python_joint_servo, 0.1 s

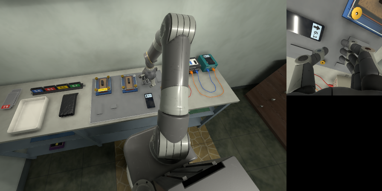R joints 25 46 12 102 -25 39 -22, 587 -151 86, 0 0 -100, 99 14 0, 36, tips 0 -31 175, 30 29 178, 0 29 178, -30 29 178. Torso joints 859. Camera 5 131 894, 50 -20 -84, -36 -93 0
arm.servo_j([0.438, 0.795, 0.204, 1.781, -0.440, 0.688, -0.390])
arm.gripper.move(0.036)
arm.move_thumb(0.000, -0.031, 0.175)
arm.move_index(0.030, 0.029, 0.178)
arm.move_middle(0.000, 0.029, 0.178)
arm.move_ring(-0.030, 0.029, 0.178)
torso.move(0.859)

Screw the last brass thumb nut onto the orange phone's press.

arm.servo_j([0.518, 0.806, 0.239, 1.783, -0.488, 0.684, -0.564])
arm.move_index(0.030, 0.028, 0.178)
arm.move_ring(-0.030, 0.028, 0.178)
